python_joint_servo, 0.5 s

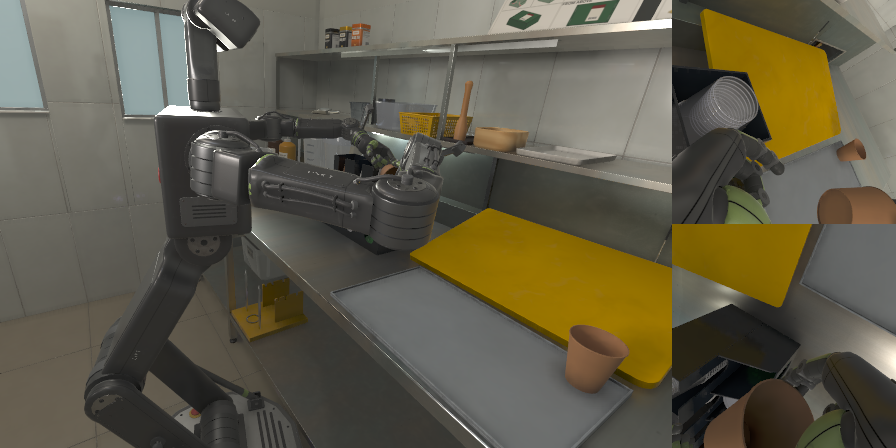R joints 84 46 -77 104 105 -51 140, 506 -15 287, 9 99 -7, 23 -8 -97, 81, tips 15 1 124, 23 98 126, 6 96 125, -10 41 62, -22 39 57. L joints 87 56 -84 78 145 -56 34, 552 177 305, -32 -92 -22, -89 21 40, 49, tips 15 -3 125, 15 -90 125, 6 -43 74, -10 -40 66, -21 -39 59. Torso joints 465. Base. Camera 23 -849 512, 33 87 -36, 94 -33 6
right.servo_j([1.470, 0.802, -1.353, 1.813, 1.833, -0.888, 2.447])
right.gripper.move(0.081)
right.move_thumb(0.015, 0.001, 0.124)
right.move_index(0.023, 0.098, 0.126)
right.move_middle(0.006, 0.096, 0.125)
right.move_ring(-0.010, 0.041, 0.062)
right.move_little(-0.022, 0.039, 0.057)
left.servo_j([1.514, 0.978, -1.465, 1.357, 2.533, -0.981, 0.593])
left.gripper.move(0.049)
left.move_thumb(0.015, -0.003, 0.125)
left.move_index(0.015, -0.090, 0.125)
left.move_middle(0.006, -0.043, 0.074)
left.move_ring(-0.010, -0.040, 0.066)
left.move_little(-0.021, -0.039, 0.059)
torso.move(0.465)
base.move(0.000, 0.000, 0.000)

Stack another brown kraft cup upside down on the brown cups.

right.servo_j([1.480, 0.799, -1.368, 1.812, 1.834, -0.879, 2.447])
right.gripper.move(0.077)
right.move_thumb(0.015, 0.004, 0.125)
right.move_index(0.023, 0.097, 0.126)
right.move_middle(0.006, 0.094, 0.125)
right.move_little(-0.021, 0.039, 0.057)
left.servo_j([1.455, 0.922, -1.453, 1.445, 2.509, -0.827, 0.662])
left.move_index(0.015, -0.091, 0.125)
torso.move(0.466)
